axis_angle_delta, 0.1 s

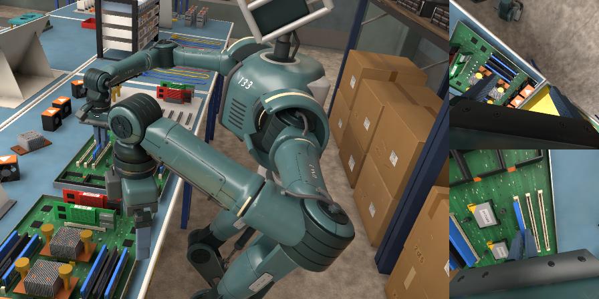R 499 -154 50, -1 1 -100, 98 -21 -1, 6. L 351 408 219, 0 0 -100, -26 97 0, 110. Base. Camera 312 913 679, -16 -85 -50, -99 12 12

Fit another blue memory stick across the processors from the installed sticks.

right position: -0.1 0.0 -0.6; gripper: 0.0
left position: 0.0 0.0 0.0
base: 0.0 0.0 0.0
